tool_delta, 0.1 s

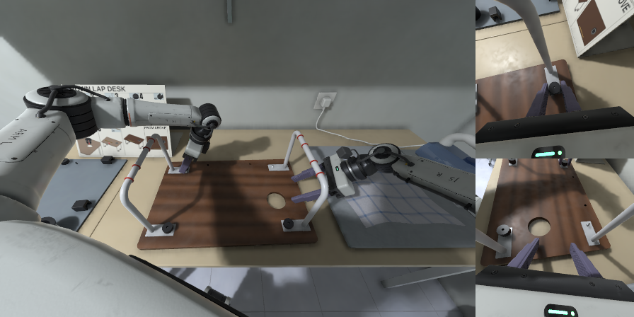R 208 473 328, -65 74 16, 23 0 97, 80. L -214 467 431, -50 87 3, 5 0 100, 33. Base. Head 22 45. Camera 502, 0 70 71, 100 0 0

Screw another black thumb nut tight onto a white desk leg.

R496499505500499500500 L500500500500500500467 B500500500 E500500
